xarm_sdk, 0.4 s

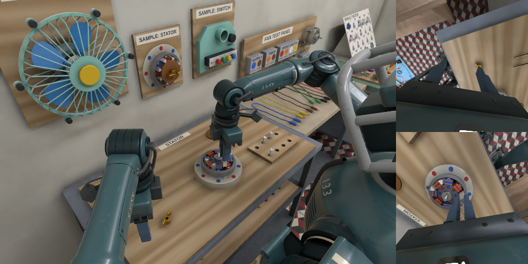R 422 17 128, 0 -1 -100, -92 38 -1, 10. L 371 329 158, 0 0 -100, 87 -50 0, 70. Base. Camera 39 463 642, 60 -54 -59, -67 -74 -1
right.set_servo_cartesian([422.0, 16.6, 127.7, -179.7, -0.5, -112.4])
right.set_gripper_position(79)
left.set_servo_cartesian([371.0, 329.0, 158.3, 179.9, -0.1, 59.9])
left.set_gripper_position(542)
base.move(0.0, 0.0, 0.0)

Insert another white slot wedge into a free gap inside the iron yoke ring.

right.set_servo_cartesian([422.2, 16.2, 123.0, -179.7, -0.4, -112.2])
right.set_gripper_position(2)
left.set_servo_cartesian([370.9, 328.6, 158.2, 179.9, -0.1, 59.9])
